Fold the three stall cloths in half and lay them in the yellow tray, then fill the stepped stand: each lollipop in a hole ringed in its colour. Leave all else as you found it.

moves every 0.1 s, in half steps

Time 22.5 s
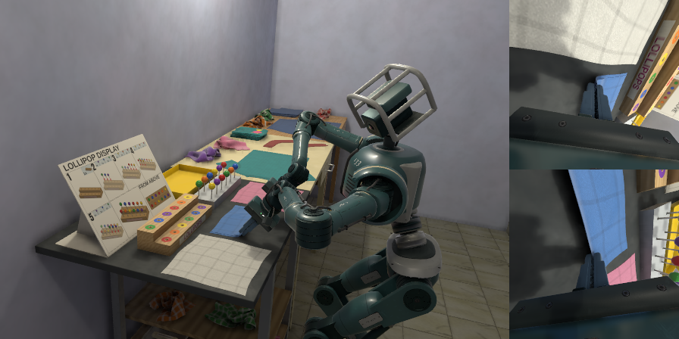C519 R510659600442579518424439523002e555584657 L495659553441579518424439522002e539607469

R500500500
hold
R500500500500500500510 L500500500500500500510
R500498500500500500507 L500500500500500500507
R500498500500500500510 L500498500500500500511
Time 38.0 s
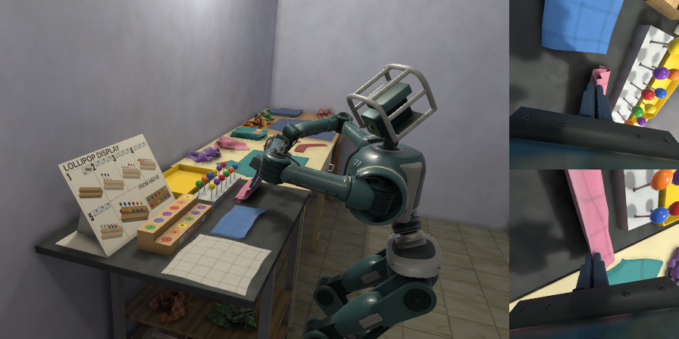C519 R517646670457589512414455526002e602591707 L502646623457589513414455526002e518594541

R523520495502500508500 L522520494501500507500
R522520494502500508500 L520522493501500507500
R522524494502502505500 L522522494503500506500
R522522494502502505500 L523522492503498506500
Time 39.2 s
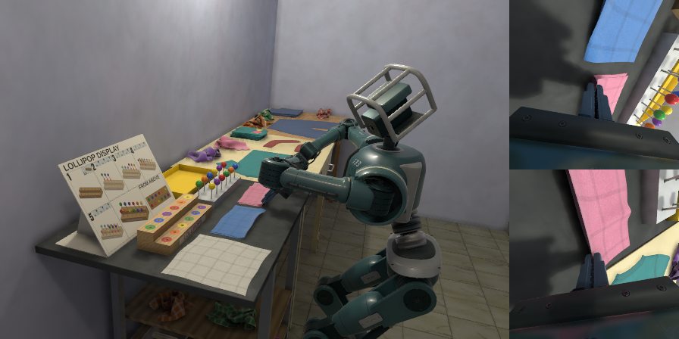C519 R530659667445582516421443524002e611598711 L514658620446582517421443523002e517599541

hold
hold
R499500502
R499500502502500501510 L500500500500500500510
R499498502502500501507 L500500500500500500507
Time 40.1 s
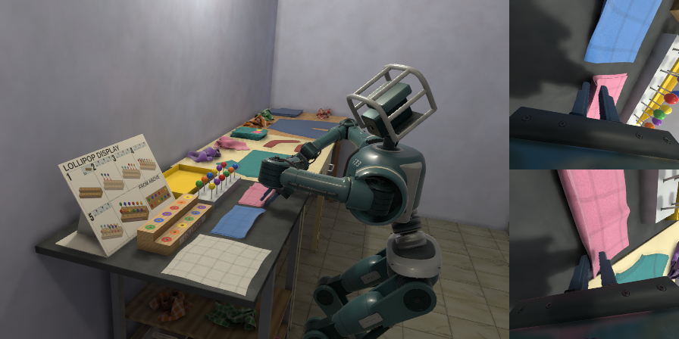C519 R530658667445582516422443524018e611598711 L515658619445582517421443524018e517599541

R508496498 L508496498
R516496495 L516496495
R523494495 L524494493
R527488492500500500503 L527488492500500500503
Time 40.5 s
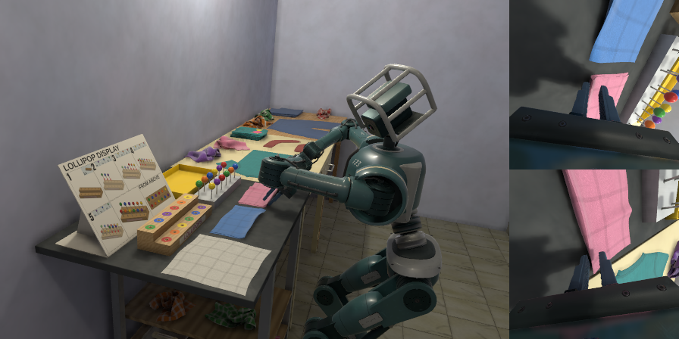C519 R533657666445582516422442524018e614599711 L518657618445582517421443524018e517598542

R528482490500500500506 L528480490500500500506
R525472491 L524472493
R519464494500500500504 L519464494500500500504
R511464497e512482500 L511464497
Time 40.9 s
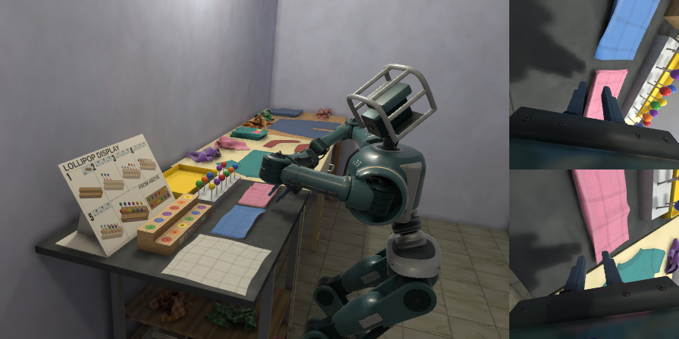C519 R539651664445582516422442524028e618598712 L523651617445582517421443524028e518595542

R503468499 L503468499
R500482500 L498482499
hold
R500500500 L500500500
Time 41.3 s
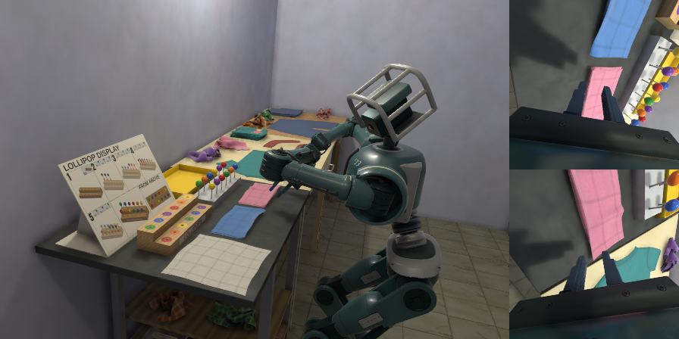C519 R539647664445582516422442524028e619595712 L524647617446582517421443524028e518593541

hold
hold
B500502500
B500506500
B500510500
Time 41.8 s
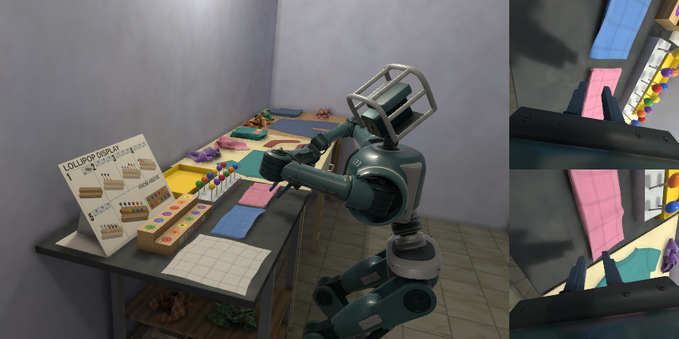C519 R539647662445582516422442524028e618595711 L523647615445582517421443524028e518593540

B500514500
B500518500
B500522500
B500525500
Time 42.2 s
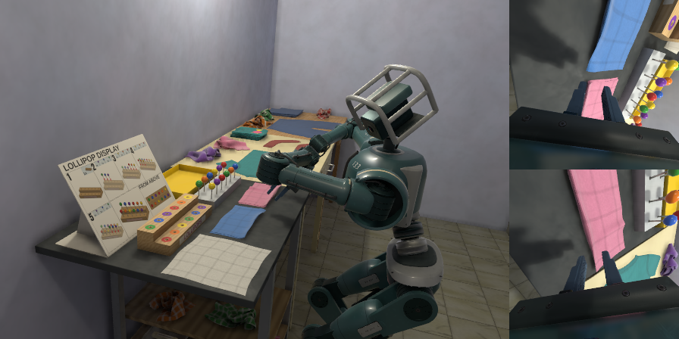C519 R536647654445582516422442524028e616595703 L521647607445582517421443524028e515593533

B500528500
B501531500
B501533499
R498500499 B500534499
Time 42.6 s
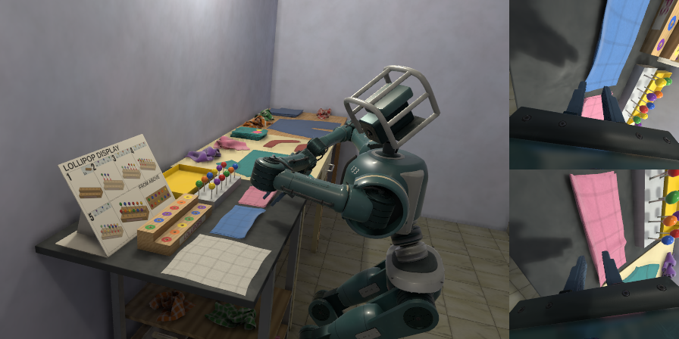C519 R532647641445582516422442524028e612595691 L516647594446582517421443524028e511593520

B500536500
B500537500
B500538500
B500537500
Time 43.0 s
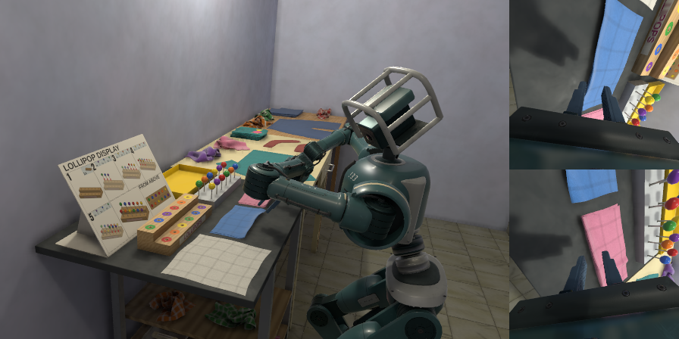C519 R527647625445582516422442524028e607595675 L512647578446582517421443524028e507593505

B501537500
B501536500
B500535500
B500533499
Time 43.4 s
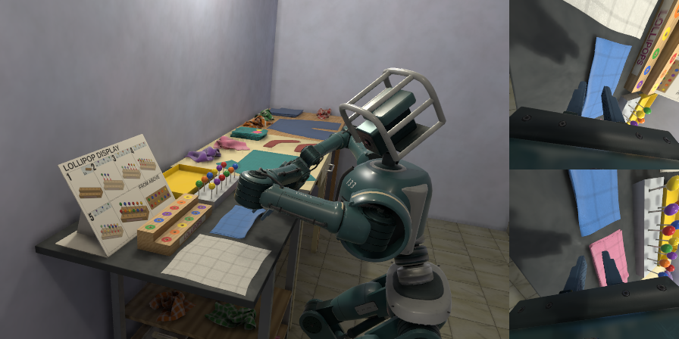C519 R523647610445582516422442524028e602595660 L507647563446582517421443524028e502593490

B500531499
B500528500
B500525500
B500522500
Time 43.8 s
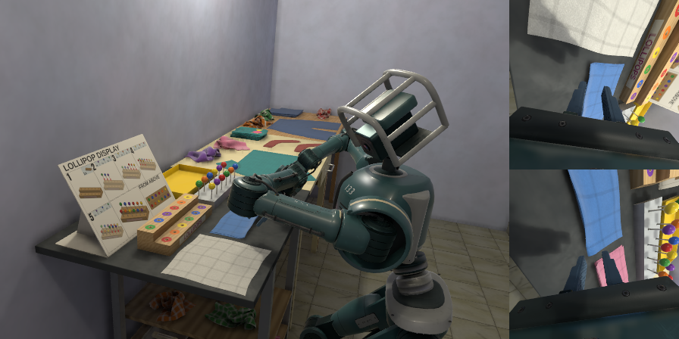C519 R519647599445582517422442524028e599595648 L504647552446582517421443524028e498593478

B500519500
B500515500
B500511500
B500506500
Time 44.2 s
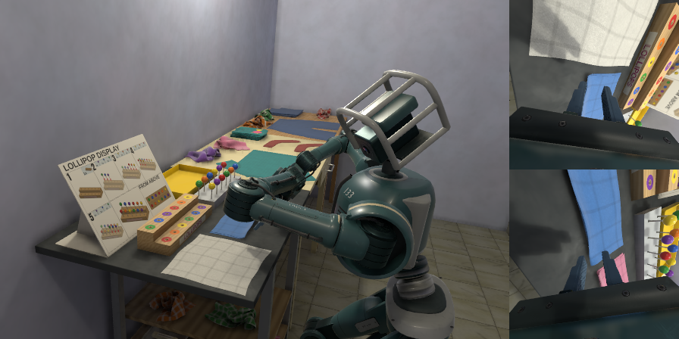C519 R517647593445582517422442524028e597595641 L502647546446582517421443524028e496593471

hold
hold
R492502485498500495500 L492502485498500495503
R482502465497500489505 L482502465497500489505
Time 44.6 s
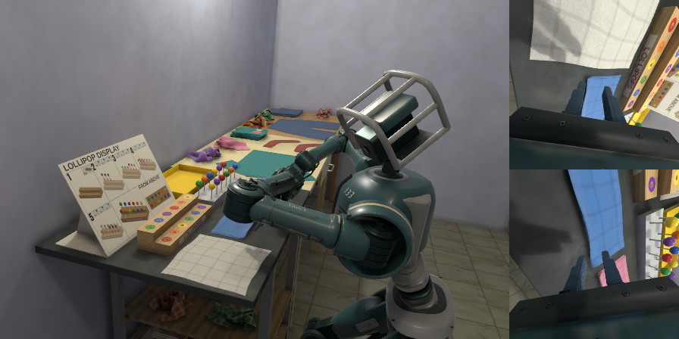C519 R516647591447583516420445524028e595594640 L501647544448584516420445524033e496593469

R470504447495500484500 L471504448495500484500
R465506435493500480507 L465506435493500480504
R462506427494500478500 L461506429494500478500
R461506426494500478503e402470449 L462506427494500478503
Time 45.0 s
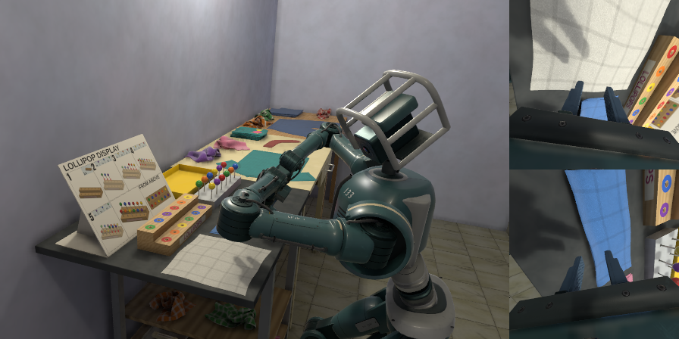C519 R509648576461591512413459527040e574588634 L493648529461591513413459526040e494595452

R461504426492500477500 L462506427492500477500
R462504427492500477503 L461506429492500477503
R462504427492498477500 L461506429494500478500e514502432
R462504427492498477504 L461504429494500478503e516502438
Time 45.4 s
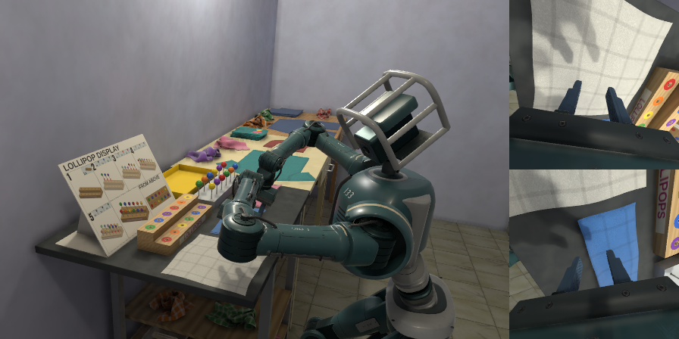C519 R500649560477597507407476528046e555585621 L485649513477597508407476528046e496598435

R462504427494500478500 L462502427492500477500
R464506428494500478500 L462506427492500477503
R464508428491500479500 L461508429493500480500
R465512431493500480504 L462512432493500480500
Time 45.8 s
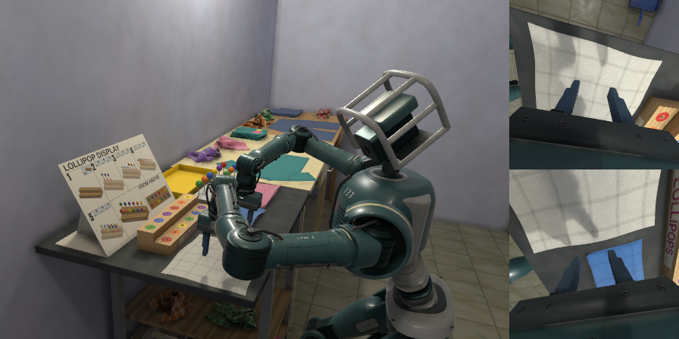C519 R492651544494600502405494529050e541587606 L476651497494600502405493529049e499600424

R469524444496500486500 L469524444494500485500
R476534457498500492500 L477536458496500491500
R485534474 L485534474
R492528486 L490526485
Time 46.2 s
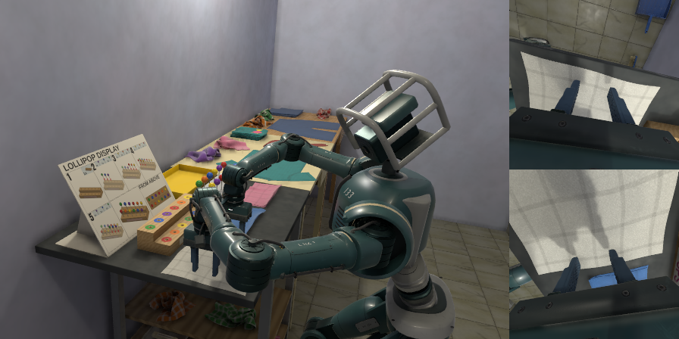C519 R488657536500600500404500529051e534592595 L472658489500600500404500529049e501604420

R496516495 L496514495
L498504499
hold
hold
R500504500 L500504500
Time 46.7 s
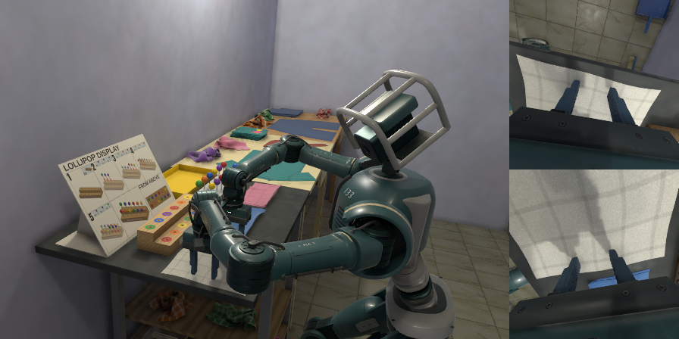C519 R487659536500600500404500529051e533594594 L471659489500600500404500529049e501604419

R500512500 L500512500
R500516500 L500518500
R500516500 L500516500
R500512500 L500512500
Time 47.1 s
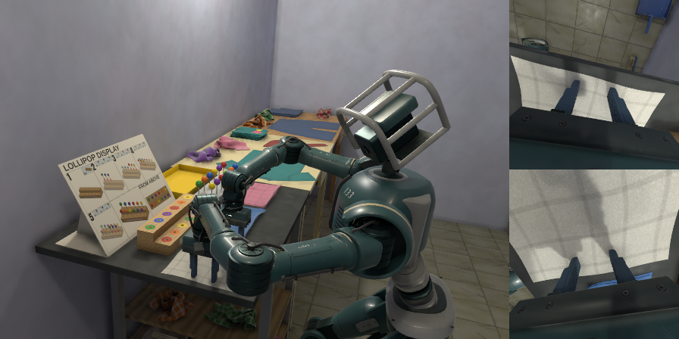C519 R487662536500600500404500529051e533595594 L471662489500600500404500529049e501606419

R500510500 L500510500
L500510500
hold
R500508500
L500508500
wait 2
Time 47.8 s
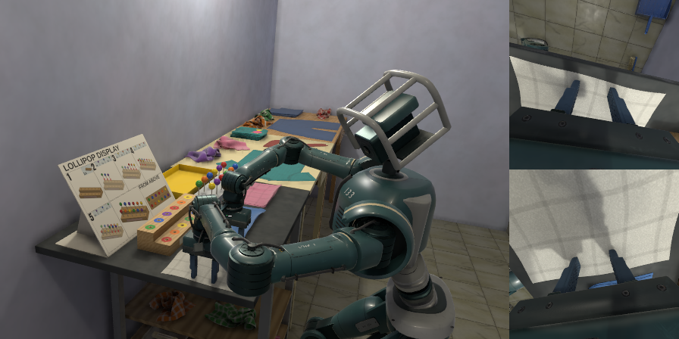C519 R487662536500600500404499529051e533595594 L471662489500600500404500529049e501606419

R500508500498500499492 L500508500500500500495
hold
R500506500
L500506500
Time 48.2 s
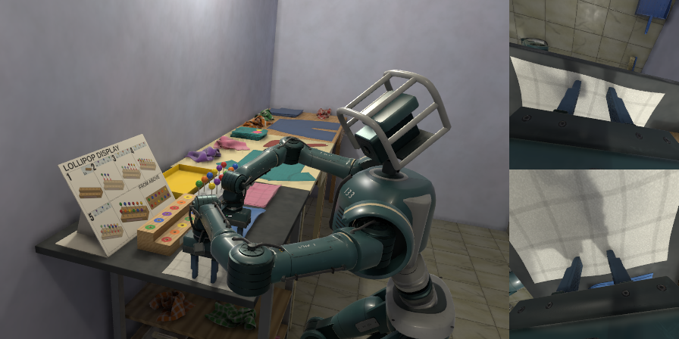C519 R487662536500600500404500530043e533595594 L472662489500600500404500529044e501606419

R500506500500500500496 L500506500501500498494
hold
L500508500500500500500
hold
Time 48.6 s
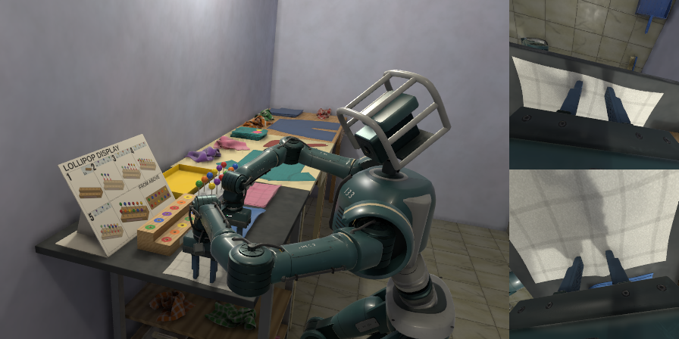C519 R487662536499600500404500529040e533595594 L472662489500600500404500529039e501606419

R500508500501500498494 L500506500500500500494
hold
L498508499
hold
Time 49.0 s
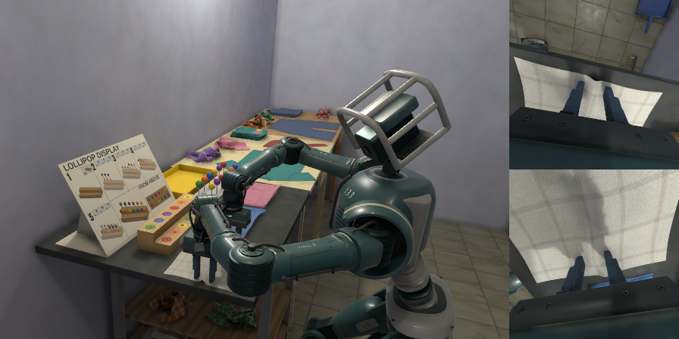C519 R487662536500600500404500530034e533595594 L472662489500600500404500529034e501606419

R500506500500500500494 L498506499500500500495
hold
L498508499
R499508502
R499508502500500500495 L498506499500500500494
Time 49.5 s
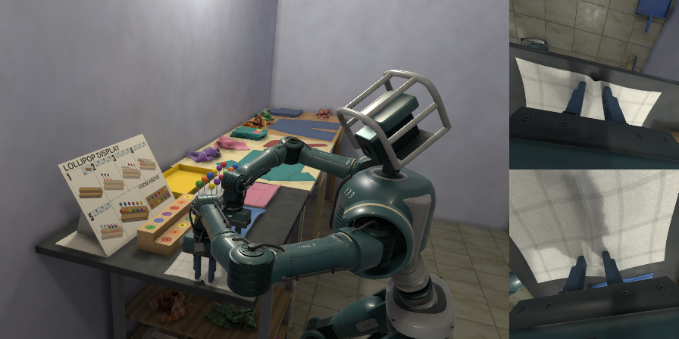C519 R487662536500600500404500530025e533595594 L472662489500600500404500529025e502606419

hold
R499506502 L498508499
hold
R499506502500500500494 L498508499500500500494
hold
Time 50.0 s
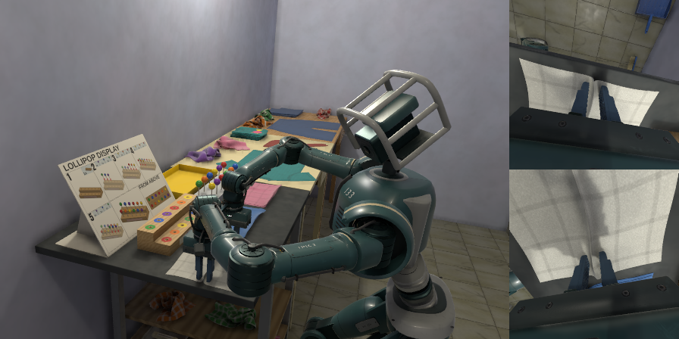C519 R487662536499600500404499529019e533595594 L472662489500600500404500529019e502606419

R499508502 L498506499
hold
R499508502501500498495 L498508499500500500495
R499506502
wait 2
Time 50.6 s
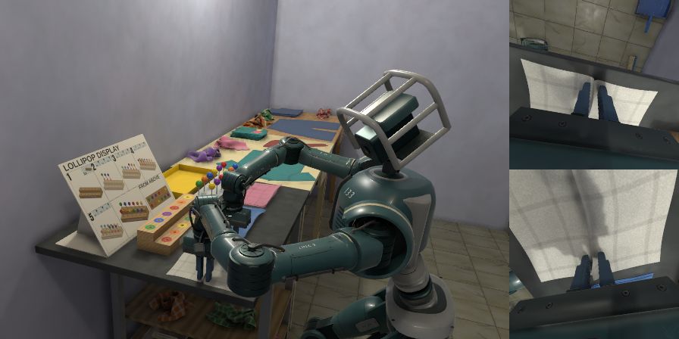C519 R487662536500600500404500530014e533595594 L472662489499600500404499530014e502606419

R500508500500500500493 L498506499498500499493
R500508500500500500493 L498506499498500499493
L498508499500500500495
R499508502498500499495
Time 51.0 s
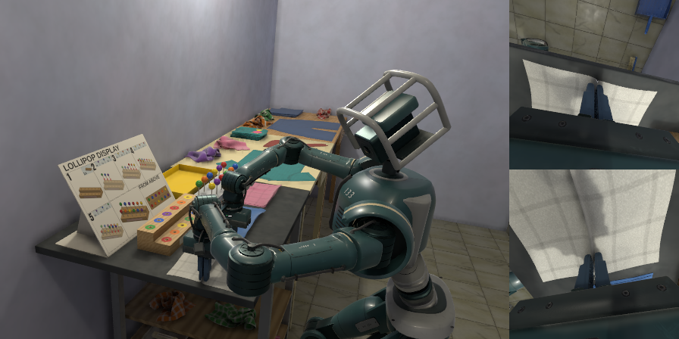C519 R487662536500600500404499530005e533595594 L471662489500600500404500530002e501606419

L500508500
R499506502500500500500
hold
R499508502
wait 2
R499498502 L500498500
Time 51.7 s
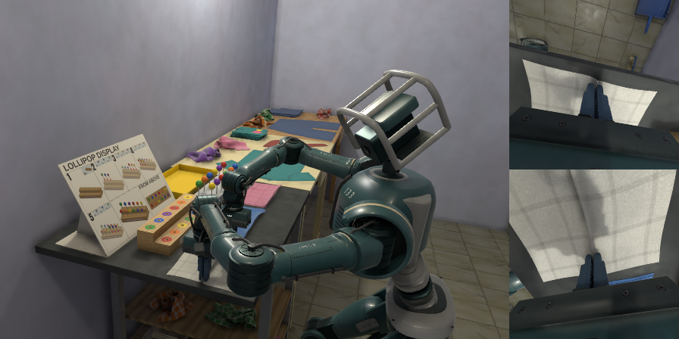C519 R487662536500600500404500529002e533595594 L471662489499600500404499529002e501606419

R496488503502500501500 L498486499
R496470503 L498470499501500503500
R497458501501500503500 L498458499503498504500
R496456503502500505500 L497456501503498504500
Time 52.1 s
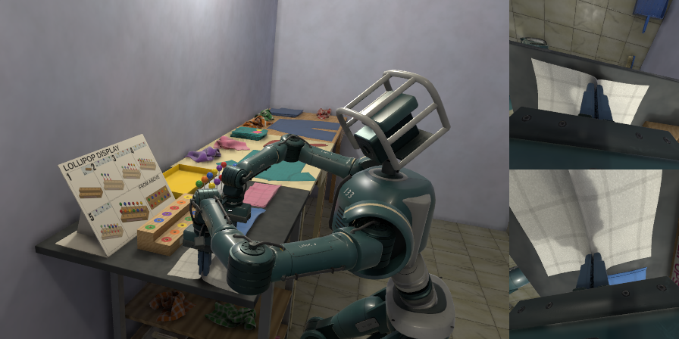C519 R487656536498600500404498529002e534592594 L471656489498600501404498529002e502604419

R494456503 L493456501501500503500
R488456505503500504500 L489458503500500504500
R484460505503498506500 L484460505501500507500
R480462507502498508500 L478460506502500508500
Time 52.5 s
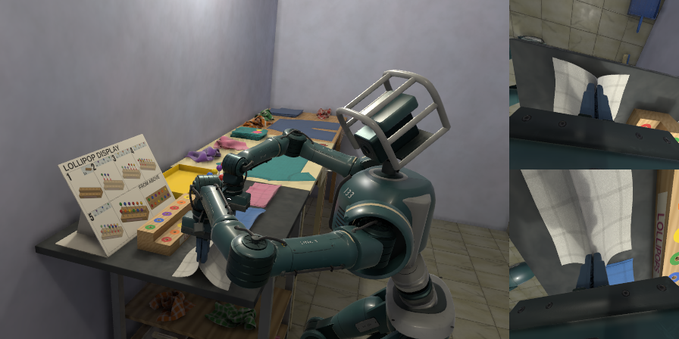C519 R484647537494600502404494529002e535588594 L469647489495600502404494529002e502601420

R475464509502500508500 L474464506502500508500
R469468511502502508500 L468468508502500508500
R466472511504500509500 L465472510503500511500
R464472512504500509500 L464472512503500511500
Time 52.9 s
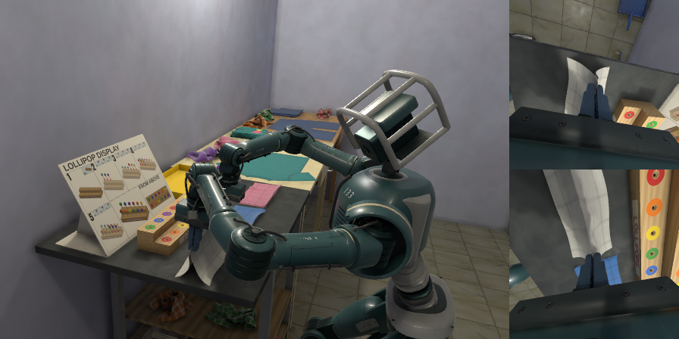C519 R478639539488599504405488529002e535584592 L462639491488599504405488529002e501598422

R464472512503500511500 L464472512503500511500e498480512
R464474512503500511500 L462474511503500511500e498482512
R464476512503500511500 L463474509503500511500
R465478510504500509500 L467478510501500510500
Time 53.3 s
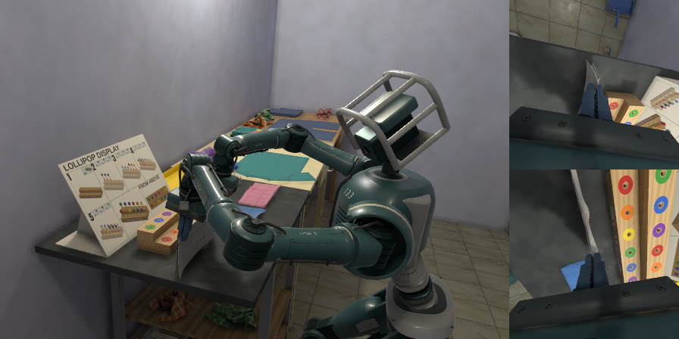C519 R470633541481598506406480528002e535583590 L454633494481598506406480528002e500595425

R472480510502500508500 L473480508502500508500
R480484507503500506500 L478484506503500506500
R485488506502500505500 L484488505502500505500
R492496502
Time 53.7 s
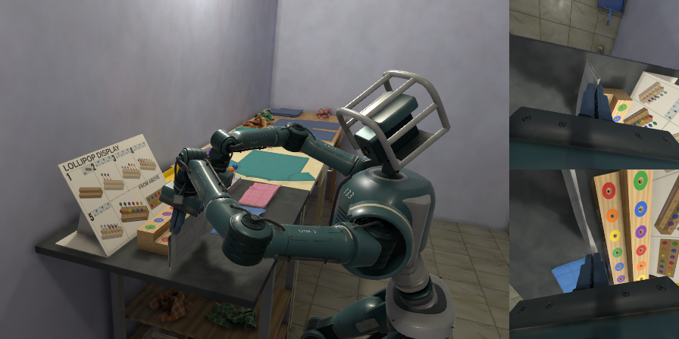C519 R465630543476597508407475528002e535581588 L449630495476597508407475528002e499594427

hold
hold
hold
hold
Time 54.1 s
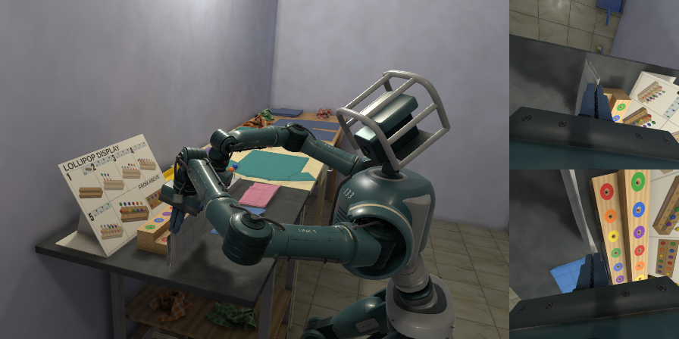C519 R464630543476597507407474528002e535581588 L449630495476597508407475528002e499594427

hold
hold
hold
hold
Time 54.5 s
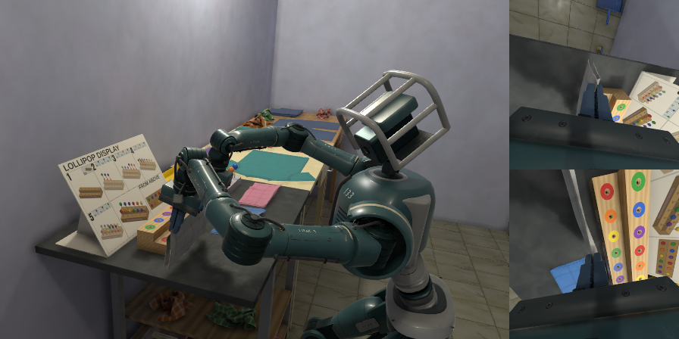C519 R464630543476597507407474528002e535581588 L449630495476597508407475528002e499594427

hold
hold
R500508500501500503500 L498506499501500503500
R501516498503500504500 L500514500502500505500
